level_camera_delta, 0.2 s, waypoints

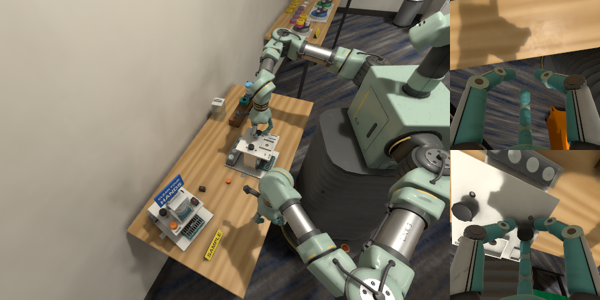R 100 715 645, 0 100 0, 54 0 84, 34, tips 0 -25 147, 22 12 146, -21 13 147. L 100 744 266, 0 100 0, 9 0 100, 34, tips 0 25 147, 22 -12 147, -22 -13 147. Base. Camera 884, -6 79 61, 100 7 0

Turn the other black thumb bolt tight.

R500500500500430500496t500504500i497499500m503498500 L500500500500500500501i500500500m500500500 B500500500
